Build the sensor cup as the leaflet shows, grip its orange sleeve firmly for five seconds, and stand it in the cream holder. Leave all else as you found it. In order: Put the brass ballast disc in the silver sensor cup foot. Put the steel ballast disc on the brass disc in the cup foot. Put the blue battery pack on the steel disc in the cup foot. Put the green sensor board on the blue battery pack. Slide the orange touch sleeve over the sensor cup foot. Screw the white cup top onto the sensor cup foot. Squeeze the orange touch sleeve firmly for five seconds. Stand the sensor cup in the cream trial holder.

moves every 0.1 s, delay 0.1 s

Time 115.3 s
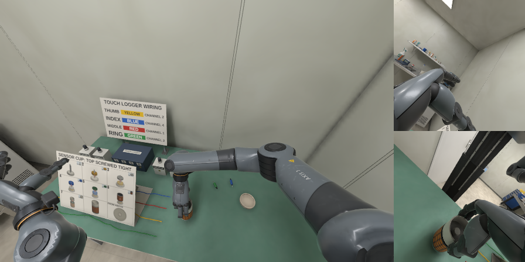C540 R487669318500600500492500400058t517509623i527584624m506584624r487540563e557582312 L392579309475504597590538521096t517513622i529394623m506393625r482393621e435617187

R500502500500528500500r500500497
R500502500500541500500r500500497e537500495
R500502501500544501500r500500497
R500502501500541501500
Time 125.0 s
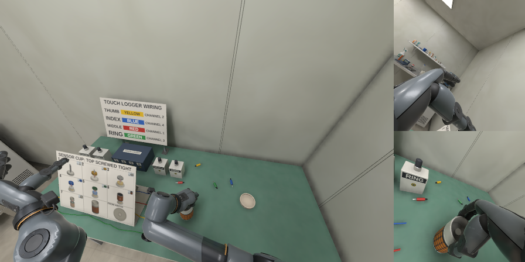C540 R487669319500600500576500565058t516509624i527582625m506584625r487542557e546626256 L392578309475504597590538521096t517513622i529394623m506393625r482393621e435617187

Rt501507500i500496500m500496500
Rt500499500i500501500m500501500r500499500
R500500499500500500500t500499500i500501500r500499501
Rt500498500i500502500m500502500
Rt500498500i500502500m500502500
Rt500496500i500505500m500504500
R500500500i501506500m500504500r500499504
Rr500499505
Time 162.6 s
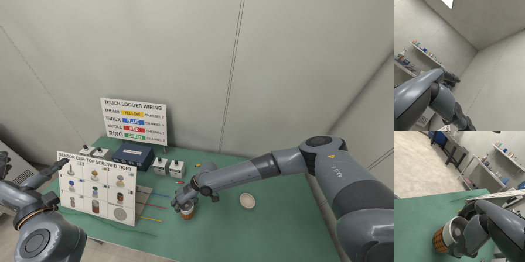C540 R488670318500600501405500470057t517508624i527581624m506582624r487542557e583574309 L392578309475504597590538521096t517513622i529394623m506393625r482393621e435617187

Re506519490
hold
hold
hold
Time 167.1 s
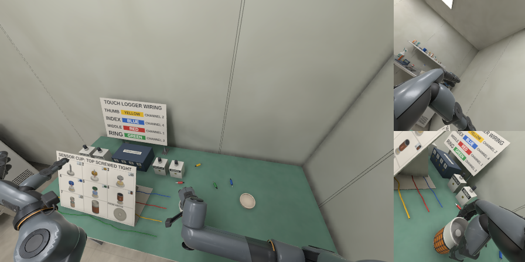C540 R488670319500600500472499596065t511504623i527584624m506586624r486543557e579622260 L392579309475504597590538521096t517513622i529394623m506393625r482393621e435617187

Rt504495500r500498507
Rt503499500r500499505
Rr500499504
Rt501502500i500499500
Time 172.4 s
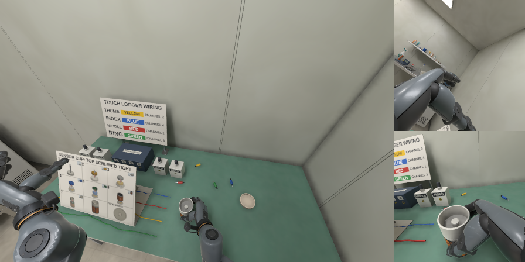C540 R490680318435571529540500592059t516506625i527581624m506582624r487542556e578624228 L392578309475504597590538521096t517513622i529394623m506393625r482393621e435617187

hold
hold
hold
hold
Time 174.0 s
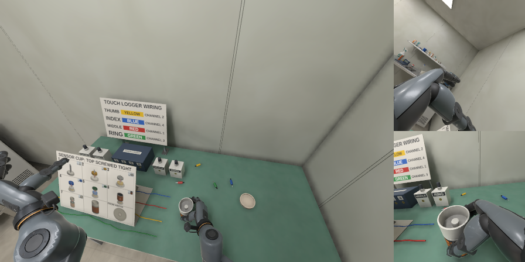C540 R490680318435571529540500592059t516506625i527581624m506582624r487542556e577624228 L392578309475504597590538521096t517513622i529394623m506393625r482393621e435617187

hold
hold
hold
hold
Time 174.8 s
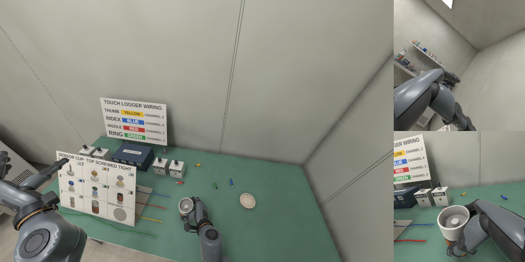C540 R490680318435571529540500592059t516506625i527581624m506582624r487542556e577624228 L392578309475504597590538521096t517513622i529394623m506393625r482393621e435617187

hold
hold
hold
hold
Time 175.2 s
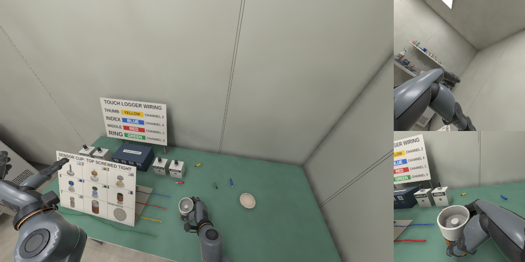C540 R490680318435571529540500592059t517506625i527581624m506582624r486543556e577624228 L392578309475504597590538521096t517513622i529394623m506393625r482393621e435617187

hold
hold
hold
hold
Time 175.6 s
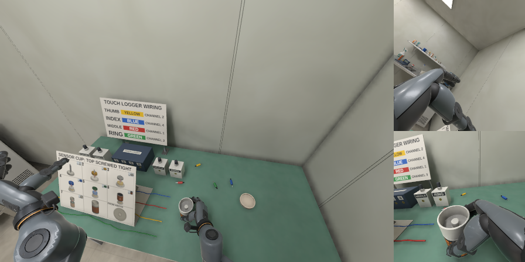C540 R490680318435571529540500592059t517506625i527581624m506582624r486543556e577624228 L392578309475504597590538521096t517513622i529394623m506393625r482393621e435617187

hold
hold
hold
hold
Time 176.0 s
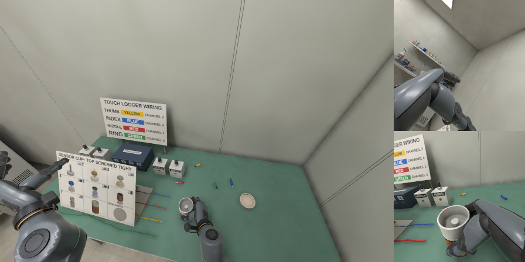C540 R490680318435571529540500592059t517506625i527581624m506582624r486543556e577624228 L392578309475504597590538521096t517513622i529394623m506393625r482393621e435617187

hold
hold
hold
hold
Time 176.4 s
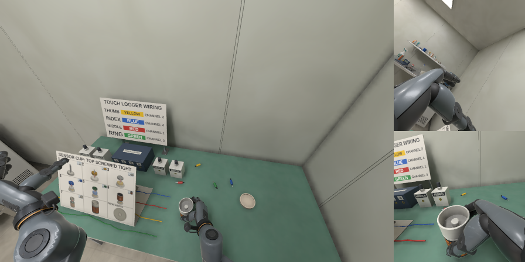C540 R490680318435571529540500592059t517506625i527581624m506582624r486543556e577624228 L392578309475504597590538521096t517513622i529394623m506393625r482393621e435617187

hold
hold
hold
hold
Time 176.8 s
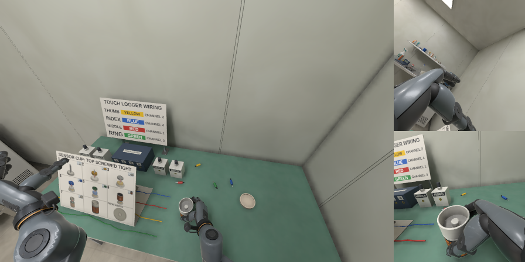C540 R490680318435571529540500592059t517506625i527581624m506582624r486543556e577624228 L392578309475504597590538521096t517513622i529394623m506393625r482393621e435617187

hold
R500497500
R500486500500501500500e505498501
R503474500
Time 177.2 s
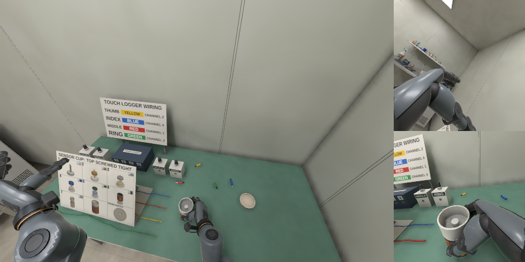C540 R490678318436571529541500591059t517506625i527581624m506582624r486543556e578624228 L392579309475504597590538521096t517513622i529394623m506393625r482393621e435617187

R518470503500504500500
R535472505500508500500
R543475507501511500500e518490486
R545478508501512500500e517489487
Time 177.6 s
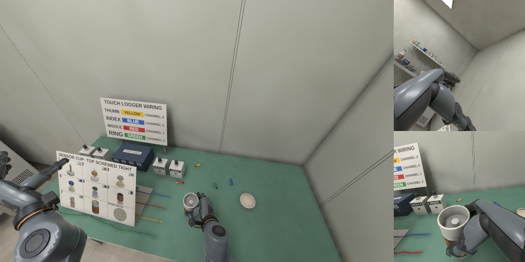C540 R500668320438571534548500588059t517506625i527581624m506582624r486543556e585620223 L392579309475504597590538521096t517513622i529394623m506393625r482393621e435617187

R546481509500512500500e515489487
R547484509500512500500e514488487
R548487508501512500500e512489487
R548490508501513500500e509490487
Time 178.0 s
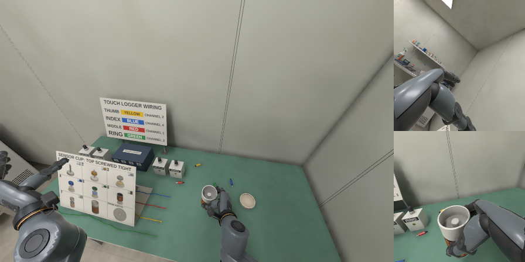C540 R521661324445571545563500578059t517506625i527581624m506582624r486543556e592615217 L392579309475504597590538521096t517513622i529394623m506393625r482393621e435617187

R549492508500514500500e507491489
R549494507500514500500e506491490
R549497507500514500500e505492491
R548499507500513500500t502523499i499487499e503494492
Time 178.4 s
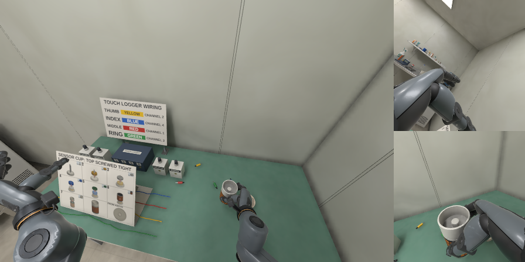C540 R543658328455571555578500563059t517506625i527581624m506582624r486543556e595611213 L392578309475504597590538521096t517513622i529394623m506393625r482393621e435617187

R546502506501513500500e501496494
R543504505501513499500e500498496
R533507503500510499500
R521509502500506500500
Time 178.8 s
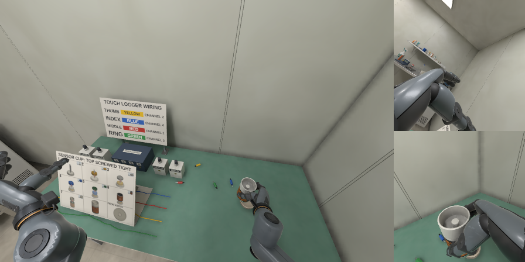C540 R563660331467571563588500547059t516506625i527581625m506582624r486543556e595610211 L392578309475504597590538521096t517513622i529394623m506393625r482393621e435617187

R509505501500503500500
hold
R500498499
hold
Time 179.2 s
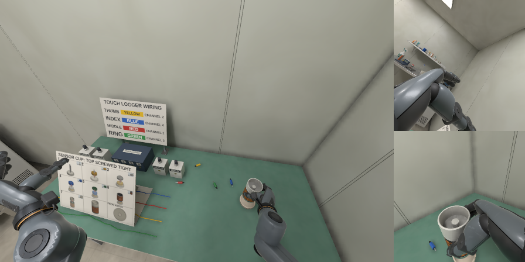C540 R567662332469571564590500544059t516506625i527581625m506582624r486543556e594610211 L392578309475504597590538521096t517513622i529394624m506393625r482393621e435617187

hold
hold
R501509500
R502519501
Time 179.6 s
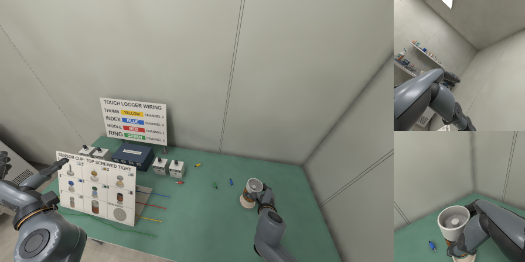C540 R567664332469571564590500544059t516506625i527581625m506582624r486543556e594611211 L392578309475504597590538521096t517513622i529394624m506393625r482393621e435617187

R502521501e497505505
R502518500e498504506
R501515499e497503504
R500511499
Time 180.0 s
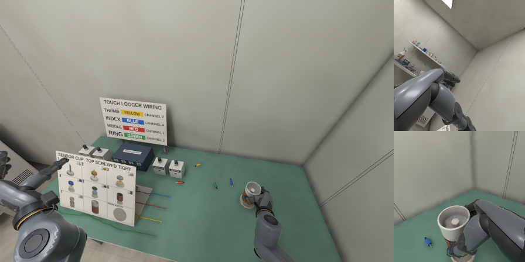C540 R568673332469571564590500544059t516506625i527581625m506582624r486543556e592613213 L392578309475504597590538521096t517513622i529394624m506393625r482393621e435617187

hold
Rt504524499i499487498m500488497
R500498499
hold
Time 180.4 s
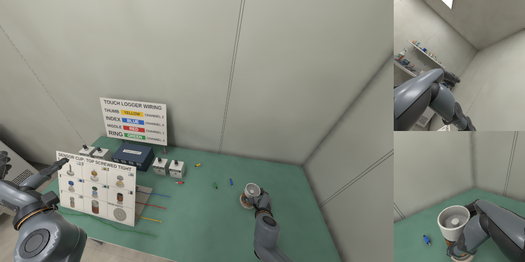C540 R568675333469571564590500544059t517506625i527581625m506581624r486543556e592613213 L392578309475504597590538521096t517513622i529394623m506393625r482393621e435617187

R500499499
R500500499499500500500
R500502499
R500503499
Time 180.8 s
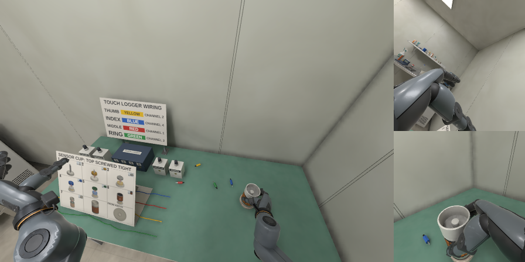C540 R568676332469571563590500544059t517506625i527581625m506581624r486543556e591614213 L392578309475504597590538521096t517513622i529394623m506393625r482393621e435617187

R499503499
R499502500
R500502499
R501503499
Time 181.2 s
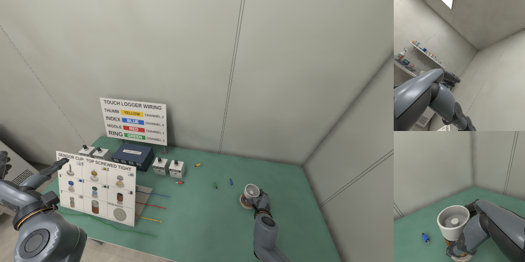C540 R568677333469571563590500544059t517506625i527581625m506581624r486543556e591614214 L392578309475504597590538521096t517513622i529394623m506393625r482393621e435617187

R500504499
R499498499
hold
R500498500
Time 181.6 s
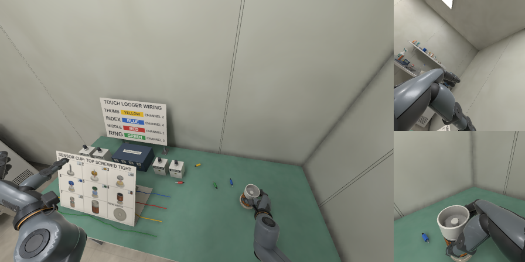C540 R568677332469571563590500544059t518506625i527581625m506581624r486543556e591614213 L392579309475504597590538521096t517513622i529394623m506393625r482393621e435617187

hold
Rt501524499
hold
R500499500
R500501500
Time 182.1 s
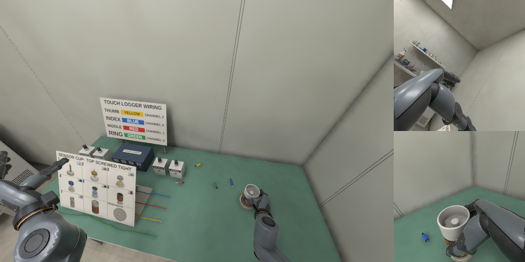C540 R568677332469571563590500544059t517505625i527581625m506581624r486543556e591614214 L392578309475504597590538521096t517513622i529394623m506393625r482393621e435617187

R500501499500500499500
R500501499
hold
hold
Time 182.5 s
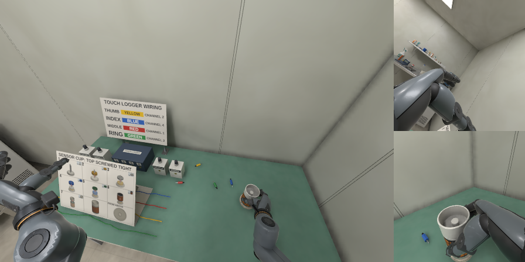C540 R568677332469571563590500544059t518505625i527581625m506581624r486543556e591614214 L392578309475504597590538521096t517513622i529394623m506393625r482393621e435617187

R500500499
R499499499
R499499500
R500498501t500524499
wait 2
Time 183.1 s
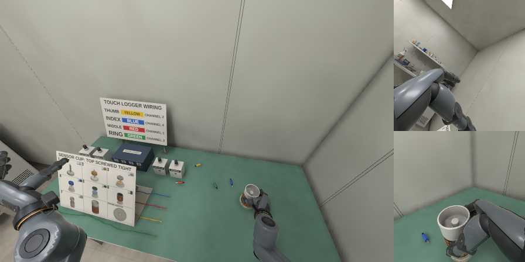C540 R568677333470572563590500544059t517505625i527581625m506581624r486543556e591614214 L392578309475504597590538521096t517513622i529394623m506393625r482393621e435617187

R502497500
R502498500
R501500500
R499501500
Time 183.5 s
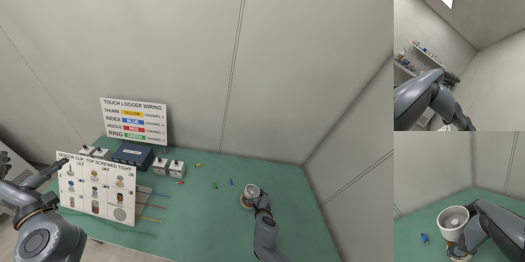C540 R568677333470572563590500544059t516505625i527581624m506581624r486543556e591614214 L392578309475504597590538521096t517513622i529394623m506393625r482393621e435617187

R500501499
R500501498
R499501499
R499502499
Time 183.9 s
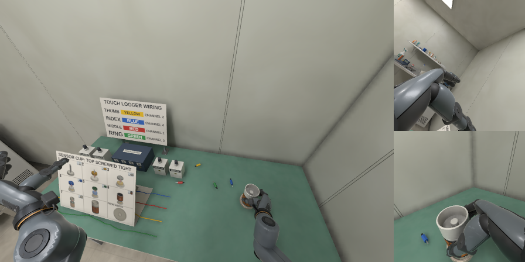C540 R568677333470571563590499544059t516505625i527581625m506581624r486543556e590614214 L392578309475504597590538521096t517513622i529394623m506393625r482393621e435617187

R499502499
R499502499
hold
R500501499
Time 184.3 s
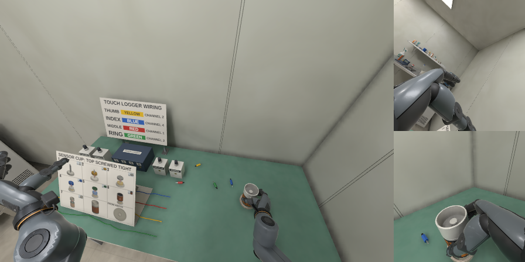C540 R568678333470571563590499544059t516505625i527581625m506581624r486543556e590615214 L392578309475504597590538521096t517513622i529394623m506393625r482393621e435617187

R500501499499500500500
hold
R500501499499500500500
R500501499498500500500
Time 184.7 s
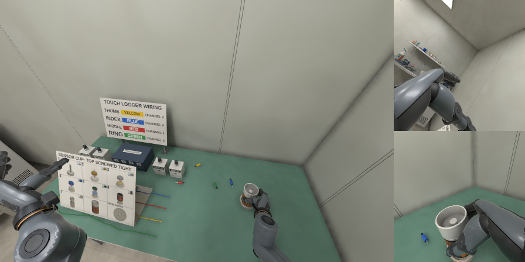C540 R568678333470572562590500544059t517505625i527581625m506581624r486543556e590615215 L392578309475504597590538521096t517513622i529394623m506393625r482393621e435617187

hold
R500499498
R501499497
hold
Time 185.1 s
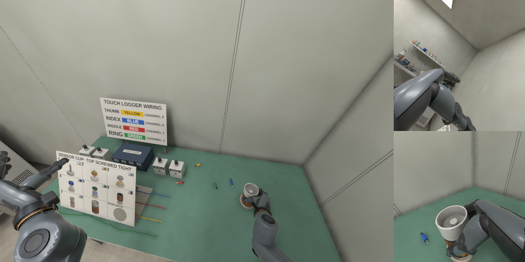C540 R568678333470573561590500544059t516505625i527581624m506581624r486543556e591615215 L392578309475504597590538521096t517513622i529394623m506393625r482393621e435617187

R498499499
hold
R499499500
R500498501t503525499i500488499m500489498
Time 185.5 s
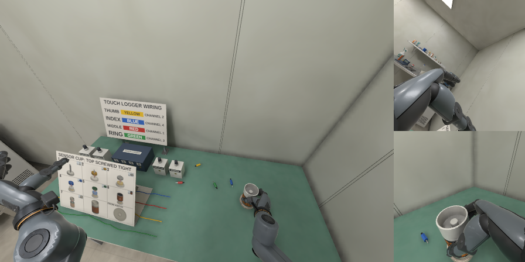C540 R568678333470573561590500544059t516505625i527581624m506581624r486543556e590615215 L392578309475504597590538521096t517513622i529394623m506393625r482393621e435617187

hold
R500497500
R501497500
R502499500
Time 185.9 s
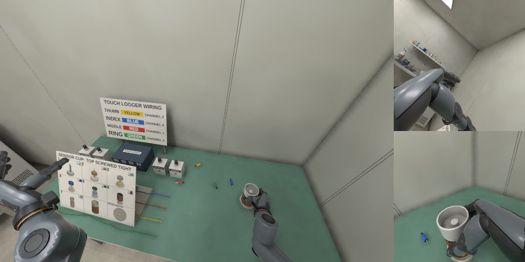C540 R568677334470573561590501544059t516505625i527581625m506582624r486543556e591615215 L392578309475504597590538521096t517513622i529394623m506393625r482393621e435617187

R501500500
R500501499
R499502499
R500502499
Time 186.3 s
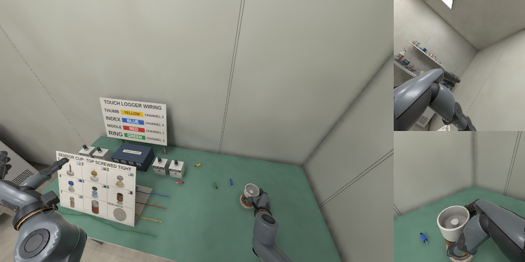C540 R568678334470573561590500544059t516506625i527581625m506582624r486543556e590615215 L392578309475504597590538521096t517513622i529394623m506393625r482393621e435617187

R500503500
R500503500
R499503500500500500500t504525499
R500503500
